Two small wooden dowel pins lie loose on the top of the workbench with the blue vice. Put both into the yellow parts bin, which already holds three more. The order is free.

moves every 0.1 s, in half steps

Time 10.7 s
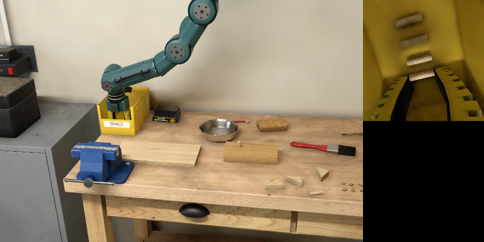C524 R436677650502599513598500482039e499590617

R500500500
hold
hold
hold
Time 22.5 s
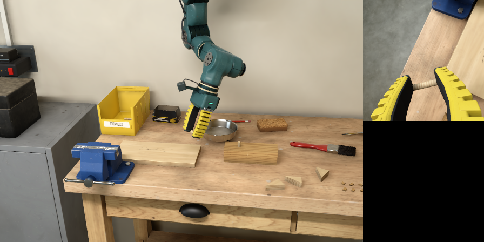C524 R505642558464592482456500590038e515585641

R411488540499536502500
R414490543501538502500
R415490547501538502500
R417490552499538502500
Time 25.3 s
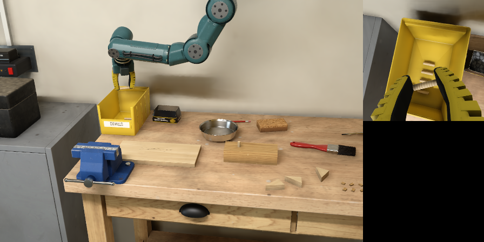C524 R440639665490592537597500525038e515590615

hold
R499502502
R499516516500504500500
R500536534500510500500
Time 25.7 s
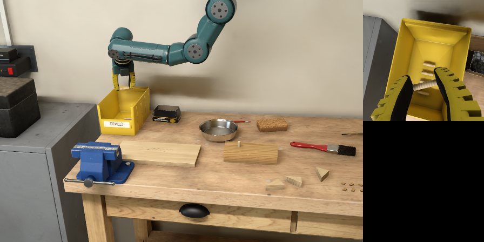C524 R440640666491592538597500524038e514590615

R499562546500512500500
R501584551500512500500
R501594544
R503594532
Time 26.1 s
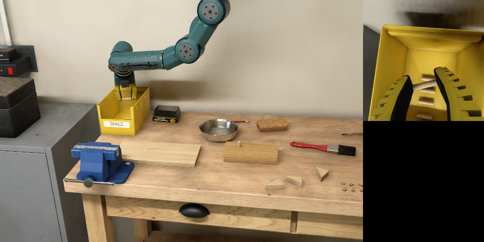C524 R440657676494592538599499517038e507591619

R502582521
R502566515501500502500
R501550511
R502538507
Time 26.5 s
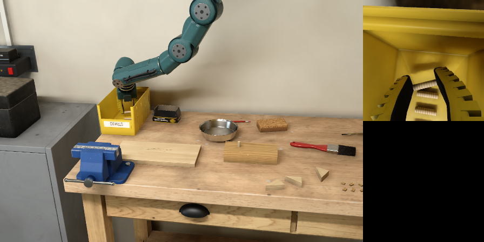C524 R441672680494592538599500516038e502591621

R499526504
R499516502
R502508501
R502502501500500500517
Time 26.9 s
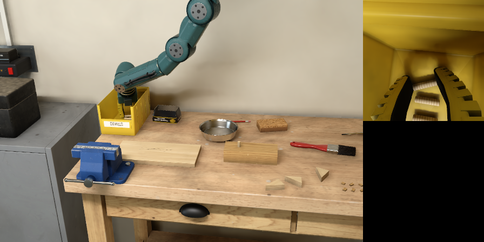C524 R440676681493592539599500517038e500590622

hold
R498500499
hold
hold
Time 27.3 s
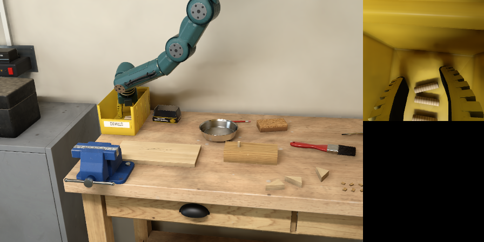C524 R440677681494592539599500516055e500590622

hold
hold
R501484498
R499462496
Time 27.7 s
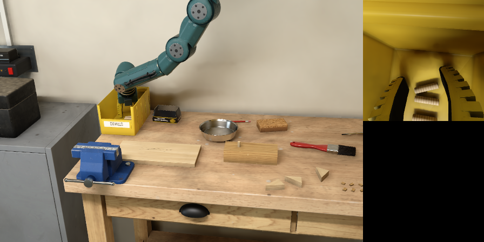C524 R440675680494592539599500517055e501591622

R499436491
R497412489
R498400487
R498396487500500500509
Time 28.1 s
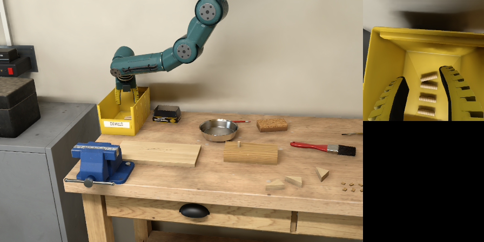C524 R440657678493592539599501517055e507591619

R508398481
R520400477499500498528
R536412471
R541426469501502498520
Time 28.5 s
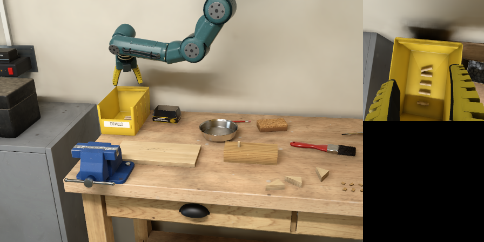C524 R444636673492592538598501517084e514589616

R535448473
R522466484
R511484493499500498500
hold
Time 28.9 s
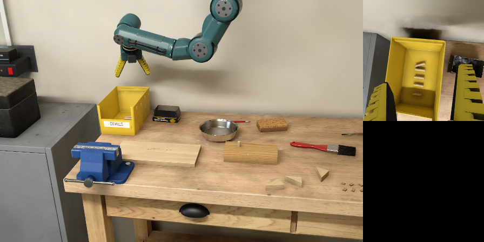C524 R450628669493592539599500517092e519589614

hold
hold
hold
hold
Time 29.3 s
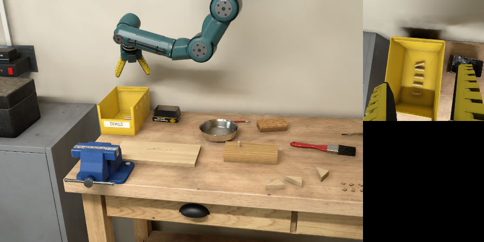C524 R450628669494592538599500517092e519589614

hold
hold
hold
hold
